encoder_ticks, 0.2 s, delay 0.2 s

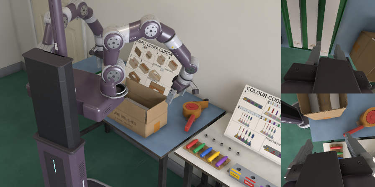R joints 56 2 59 81 18 55 -147, 277 -405 1032, 7 35 -93, 98 -21 -1, 94. L joints -1 27 48 71 1 35 -14, 475 179 951, -1 -1 -100, -25 -97 1, 40. Torso joints 803. Base. Camera -1112 -998 2014, 73 42 -54, 50 -87 0
2683,2071,2719,2967,2254,2671,380,94,2036,2350,2589,2859,2058,2450,1890,40,803,0,0,2048

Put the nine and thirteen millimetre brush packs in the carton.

2682,2071,2718,2967,2253,2671,382,94,2037,2387,2599,2840,2048,2415,1901,65,803,0,0,2048
